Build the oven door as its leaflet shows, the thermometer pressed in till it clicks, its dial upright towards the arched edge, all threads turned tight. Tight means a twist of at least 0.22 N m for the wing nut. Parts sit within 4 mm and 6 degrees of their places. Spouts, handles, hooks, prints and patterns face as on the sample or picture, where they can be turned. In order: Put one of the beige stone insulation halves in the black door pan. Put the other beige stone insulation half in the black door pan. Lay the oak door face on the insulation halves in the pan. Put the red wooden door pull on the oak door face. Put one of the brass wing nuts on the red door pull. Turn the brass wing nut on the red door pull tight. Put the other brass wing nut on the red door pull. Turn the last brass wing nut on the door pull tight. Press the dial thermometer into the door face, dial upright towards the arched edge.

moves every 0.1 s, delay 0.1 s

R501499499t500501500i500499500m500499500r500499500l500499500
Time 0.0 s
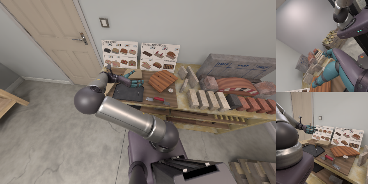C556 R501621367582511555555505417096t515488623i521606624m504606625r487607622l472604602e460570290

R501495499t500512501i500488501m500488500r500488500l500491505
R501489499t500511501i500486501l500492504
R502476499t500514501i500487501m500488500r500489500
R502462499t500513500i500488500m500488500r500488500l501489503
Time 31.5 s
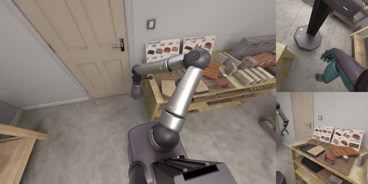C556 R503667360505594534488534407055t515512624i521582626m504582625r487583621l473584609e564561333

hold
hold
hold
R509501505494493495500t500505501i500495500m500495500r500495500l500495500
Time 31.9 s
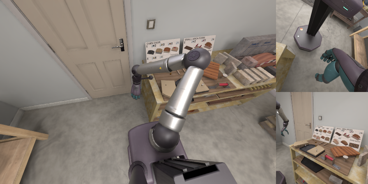C556 R503667360505594534488534407055t515512624i521582626m504582625r487583621l473584609e564561332

R519502512487486490500
R527503518481480485500t500505500i500495500m500495500r500495500l500495500
R531504521479477482500t500504500i500495500m500495500r500495500l500495500
R533504522478475480500t500500499i500499500m501500500r500495500
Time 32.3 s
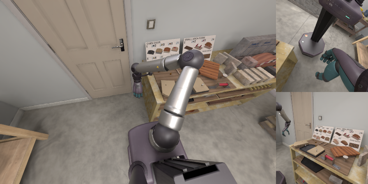C556 R508668364510597522505522403044t515517625i521576626m504576625r487577621l473579609e561566337

R534505522477474480500t501509499i500494499m500498500
R533505522477474480500t500503500i500498500m500498500
R533506521476474480500t501513498i500492499m500496499e460530523
R533506521477474479500t500499500i500501500m500499500e450523518
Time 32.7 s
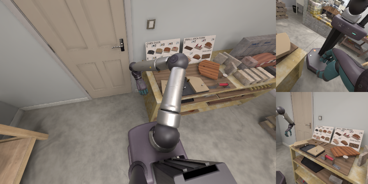C556 R520670370527596503534494406035t515523624i521572625m504573625r487573621l473575609e552575345

R533506521477474479500t499497500e441516513
R533505521477474479500t499494501e436514509
R533505521477474480500e435515506
R533505521477474480500e437518503
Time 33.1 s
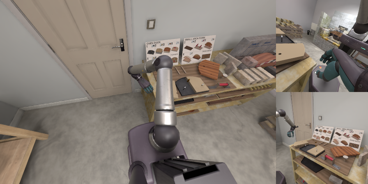C556 R531672376548587490553462424036t515522624i521572625m504573625r487573621l473575609e536582350

R533506521477474480500e438521500
R533506520477474480500e440523497
R534506520477473480500e441525494
R534506520477473480500e443527491
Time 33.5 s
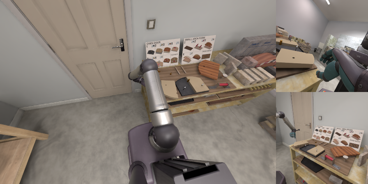C556 R542674383568572486559434454037t515521624i521573625m504573625r487573621l473575609e517588351

R535506520478474480500e451529491
R536506520481477483500
R537506520484482486500
R530505516489488491500
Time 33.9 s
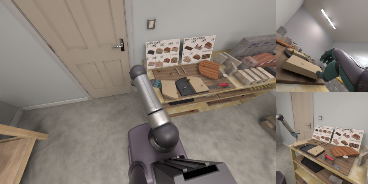C556 R553675389584553491552416486037t515521624i521573625m504573625r487573621l473575609e502596349

R521503510493493495500
R511501505497496498500
hold
R502500500
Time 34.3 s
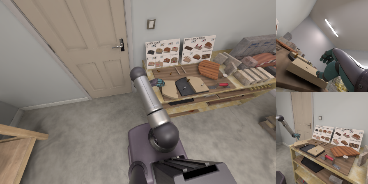C556 R560676393588547494547412497037t515521624i521573625m504573625r487573621l473575609e502600350

hold
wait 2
R501504499
R502509499
R504517499
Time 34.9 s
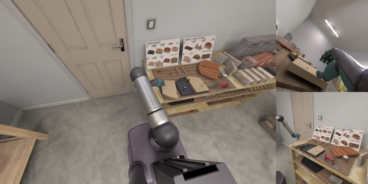C556 R560677393588547495547412498037t515521624i521573625m504573625r487573621l473575609e502600350

R505524499
R506530499
R507530499
R510522498
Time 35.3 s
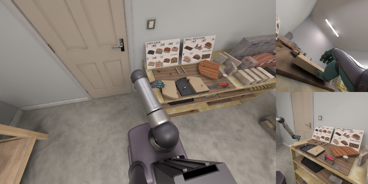C556 R561684393588547495547412497037t515521624i521573625m504573625r487573621l473575609e503606351

R513513498
R515505498501500500500
R515501499
R513500498
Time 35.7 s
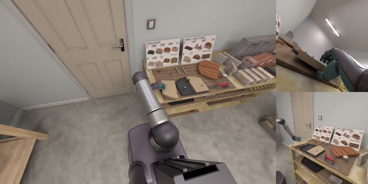C556 R565689393588547495547412497037t515521624i521573625m504573625r487573621l473575609e505612352

R510500499
R507500499
hold
hold
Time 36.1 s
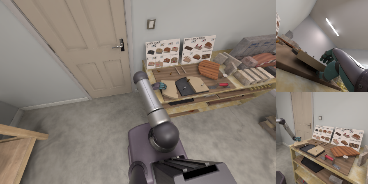C556 R567689393588547495547412497036t515521624i521573625m504573625r487573621l473575609e506611352

Rt500499500
hold
R501499499t500499501
Ri500496500m500495500r500495500l500495500
Rt500499500
Ri500496500m500495500r500495500l500495500
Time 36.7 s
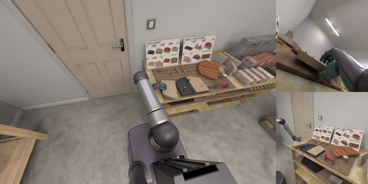C556 R568689393588547495547412497035t515521625i521571625m504570625r487571621l473573609e506611352

Ri500496500m500495500r500495500l500495500
Ri500496500m500495500r500495500l500495500
Ri500496500m500495500r500495500l500495500
Ri500496500m499500500r500495500l500495500
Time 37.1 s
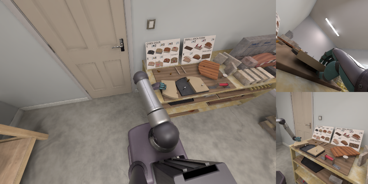C556 R568689392588547495547412497030t515521624i521566625m504565626r487564621l473567609e506611352

Ri500495500r500495500l500495500
Rt501514497i500494498m500496498r500499500l500497500
R501501499500500500500t502528492i499488495m501491497r500496499
R501499499t504539486i499482493m501489496r501494498
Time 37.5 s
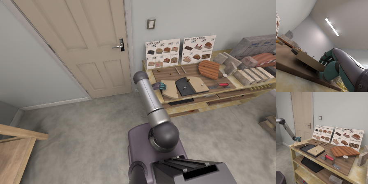C556 R568689393588547495547412497027t515522624i521564625m504564625r487562622l473561609e506611352

R501490499t503536487i499482493m501489496
R501479499m501487495r501493497l500499500
R501467499i499481493r501492497e496468496
R500457500e496460494
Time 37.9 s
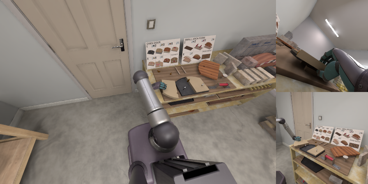C556 R568685392589546495546411498022t515526623i521563625m504564625r488562622l473561609e506610352

R497452500e494456491
R494451500
R493458499
R494467499
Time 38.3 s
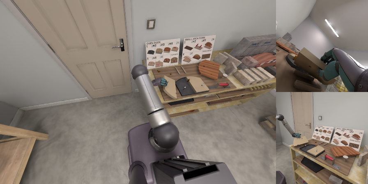C556 R567671393588547495547412497019t517528623i521562625m505561625r488560621l473560609e504597350

R496479499
hold
hold
hold
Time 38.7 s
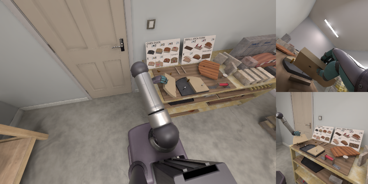C556 R565665392588547495547412497019t517528623i521562625m505561625r488559621l473560609e504590348

hold
R500499500500500499500t501530488i499481492m500492496
hold
R501496499500498500500
R503490499500496502500
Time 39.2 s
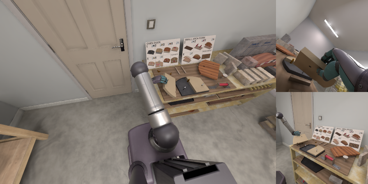C556 R565665393588547495547412497019t517528623i520562625m504561624r488559621l473560609e504590348

R506481498499491506500
R508473498499486510500
R511469497498481513500t500530489m500492497
R512469496497478516500
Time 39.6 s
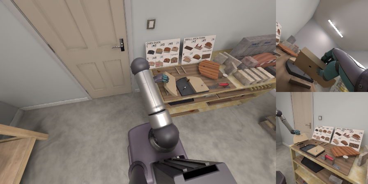C556 R567660393585553504553415503019t517528623i520562625m504561624r488559621l473560609e504581345

R514472496496476517500
R514476496495475518500
R515479497494474518500
R515482497492474517500
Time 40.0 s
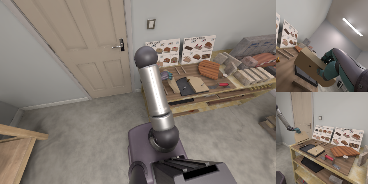C556 R570652393570568522565427522019t517528623i520562625m504561625r488559621l473560609e510561335

R515484497491474517500
R515485498490475516500t499530488
R514487498489475515500
R514488499489474514500
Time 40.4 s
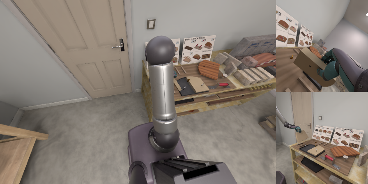C556 R574648394548582531567443547019t516528623i520562625m504561625r488559621l473560609e520545322

R515489499488474514500
R515490500487474513500
R515491499485474512500
R514492500485474511500
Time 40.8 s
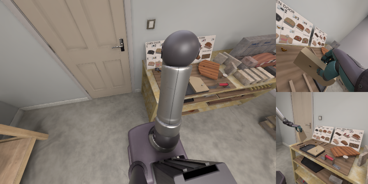C556 R578645394526592529558461572019t516528623i520562625m504561625r488559621l473560609e531537311

R515493500484475510500
R515494501484476508500
R515494501484476507500
R515494502484475506500t499529488i501481492r500495498
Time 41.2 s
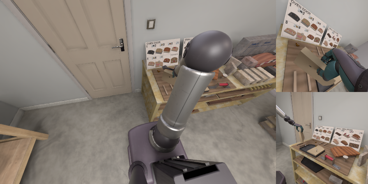C556 R581644394509598517539481590019t516528623i520562625m504561625r488559621l473560609e545534304

R515494502483475506500
R514494503483474505500
R513495504482474504500i499483493
R512497503482474503500
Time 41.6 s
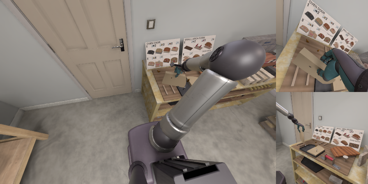C556 R585644394501600499513501599019t515527623i522562625m504561625r488560621l473560609e563537300

R511498503482474501500
R511500502482475500500
R510501502481475499500
R510502502481475498500
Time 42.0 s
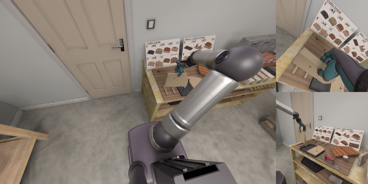C556 R589644395503598479485521597019t515527623i522562625m504561625r488560621l473560609e572544304

R509503503481474496500
R509504502481474495500
R508504502482474493500e505528532
R508505501482474492500e502528532
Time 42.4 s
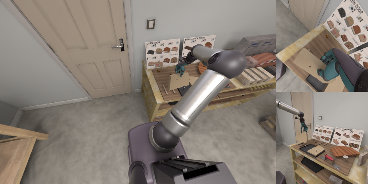C556 R592645395515591462461541582019t515527623i522562625m504561625r488560621l473560609e576552313

R508506501483475491500e497526531
R507507501483475490500
R507508500484475489500
R507508500485474488500
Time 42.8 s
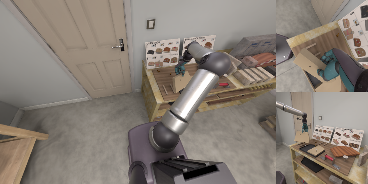C556 R596647395535581453446559560019t515527623i522562625m504561625r488560621l473560609e576560323

R507509499486474487500
R507510499487474485500
R507512498487474484500
R507513498488474484500
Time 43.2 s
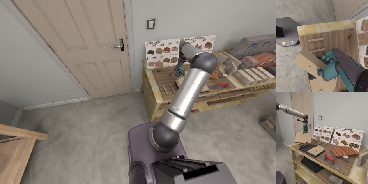C556 R599650395559567455442574534019t515527623i522562624m504561625r488560621l473560609e572565330

R508514498489474483500
R508515498491475483500
R508517497492474482500
R508519497494474482500
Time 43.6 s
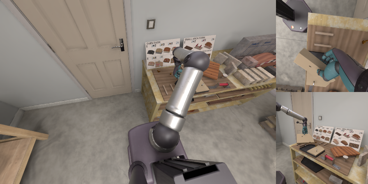C556 R603654395580550467450586509019t515527623i522561624m504561625r488560621l473560609e566566334

R508521496495474481500
R509524496496474481500t501531488i499484494
R509528496497475481500
R509532496498476482500e483508512
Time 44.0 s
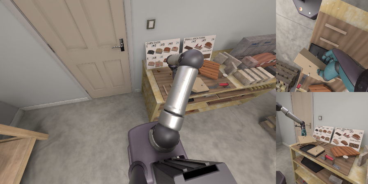C556 R607661396595531490468595492019t515527623i522561624m504561625r488560621l473560609e560565337

R508533496499479483500
R507529496500483487500
R504523497500488491500
R502516498501493495500
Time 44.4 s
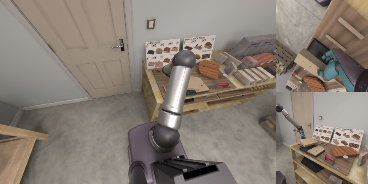C556 R610671396598514511487598486019t515527623i522561624m504561625r488560621l473560609e555568340

R501511498501496497500
R501507498
hold
hold
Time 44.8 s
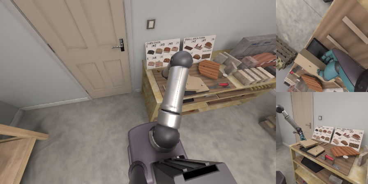C556 R610674396598511516491599486019t515527623i522561624m504561625r488560621l473560609e553571342

hold
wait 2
R499500499501499498500t502531488
R499502499502499497500
R499504498504497495500
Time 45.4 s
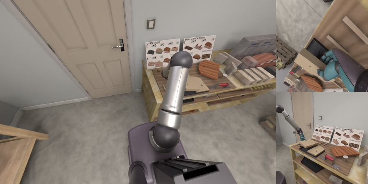C556 R610675396598511516491599486019t515527623i522561624m504561625r488560621l473560609e553571343

R500506498506497493500
R500507497507496492500
R499508498506496493500
R499508498505497495500
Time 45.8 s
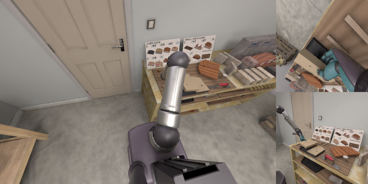C556 R610676395598504519497600491019t515527623i522561624m504561625r488560621l473560609e550573344

R499507498503498496500
R500506498
R500506498
R500507499
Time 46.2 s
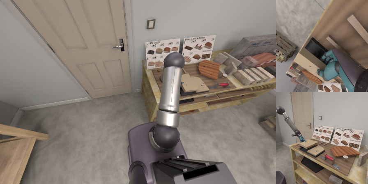C556 R610679395598499522502600495019t515527623i522561624m504561625r488560621l473560609e547575346

R500506499501500498500
R500504499
R499502499
R500501499
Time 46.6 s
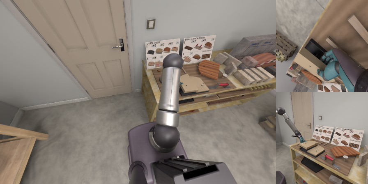C556 R610681395597498522503600495019t515527623i522561624m504561625r488560621l473560609e546577347

hold
hold
R500499499500500503500t501520494i499490497m500496498r500497499
R500498499500500507500t500504500i500498500m500499500r500499500
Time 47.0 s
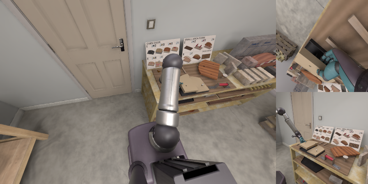C556 R610681395597498522503600495019t516527624i522561624m504560624r488559621l473560609e546578348

R500494499499500513500t500499500i500502500m500502500r500502500l500502500
R500491499499500517500t500497499i500504500m500504500r500505500l500504500
R500489499499501521500t500494499i500508500m500510500r500508500l500510500
R500490499498501523500t500494500i500510500m500511500r500511500l500512500
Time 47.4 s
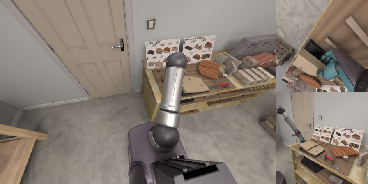C556 R610681395597509522492599494025t516524624i522565625m504564625r488562621l473562609e550573344

R500492500497501524500t500497501i499509500m500510500r500513500l500511500
R500494500496500525500t500500501i499504500m500504500r500509500
R500495498496500525500i499500500m500500501
R499494495496501525500m500498500r500499500
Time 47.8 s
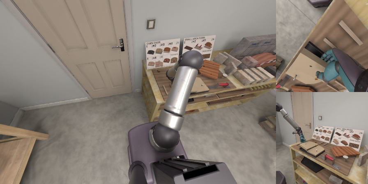C556 R610680395592534520467594491041t515519624i521575625m504576625r488577621l473575609e563567337

R499494490495501525500i500498500m500497500r500497500
R499493487495501525500r500496500e547504469
R500493484495501525500e545507469
R501493484495501525500i500498500m501497499e542510470
